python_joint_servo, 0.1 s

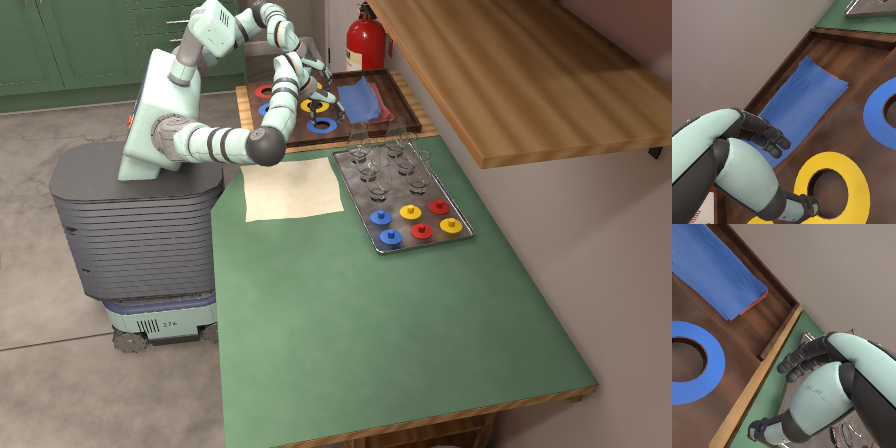R joints 121 73 -62 121 112 -111 110, 575 -140 85, 2 0 -100, 100 2 2, 53, tips 13 7 105, 18 72 106, 3 72 105. L joints 129 59 -69 116 114 -117 124, 571 64 85, 1 1 -100, -100 -2 -1, 52, tips 13 -7 104, 18 -72 105, 4 -72 105. Torso joints 31. Base. Camera 394 -1583 943, 11 75 -65, 99 -15 0
right.servo_j([2.107, 1.277, -1.074, 2.115, 1.954, -1.934, 1.927])
right.gripper.move(0.053)
right.move_thumb(0.013, 0.007, 0.105)
right.move_index(0.018, 0.072, 0.106)
right.move_middle(0.003, 0.072, 0.105)
left.servo_j([2.251, 1.028, -1.198, 2.018, 1.992, -2.034, 2.167])
left.gripper.move(0.052)
left.move_thumb(0.013, -0.007, 0.104)
left.move_index(0.018, -0.072, 0.105)
left.move_middle(0.004, -0.072, 0.105)
torso.move(0.031)
base.move(0.000, 0.000, 0.000)

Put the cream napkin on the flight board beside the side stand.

right.servo_j([2.079, 1.353, -1.059, 2.193, 1.963, -1.912, 1.923])
right.gripper.move(0.054)
right.move_thumb(0.012, 0.006, 0.105)
right.move_index(0.018, 0.073, 0.106)
right.move_middle(0.003, 0.073, 0.105)
left.servo_j([2.282, 0.989, -1.230, 2.049, 2.007, -2.040, 2.247])
left.gripper.move(0.054)
left.move_thumb(0.013, -0.006, 0.104)
